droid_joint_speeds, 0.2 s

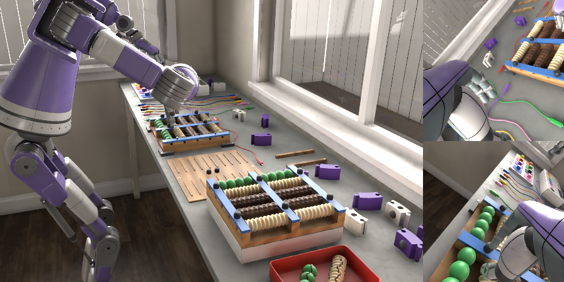R joints 77 33 -87 109 68 -48 -18, 357 41 73, 0 1 -100, 0 100 1, 15, tips 15 26 124, 15 67 125, 7 44 73, -10 40 65. L joints 58 107 -63 126 96 -25 -14, 350 358 196, 0 0 -100, -86 51 0, 61, tips 15 -9 124, 21 -85 125, 4 -85 125, -12 -85 122. Torso joints 467. Base. Camera 41 -1385 611, 29 87 -39, 95 -32 -1

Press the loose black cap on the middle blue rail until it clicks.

[-0.07, -0.02, -0.02, -0.13, 0.01, 0.08, -0.12, 0.84, 0.000, 0.000, 0.000, 0.000, 0.000, 0.000, 0.000, 0.000, 0.000, 0.000, 0.000, 0.000, -0.01, -0.01, 0.02, 0.00, -0.04, -0.02, 0.05, 0.37, 0.000, 0.000, 0.000, 0.000, 0.000, 0.000, 0.000, 0.000, 0.000, 0.000, 0.000, 0.000, -0.001, 0.000, 0.000, 0.00]
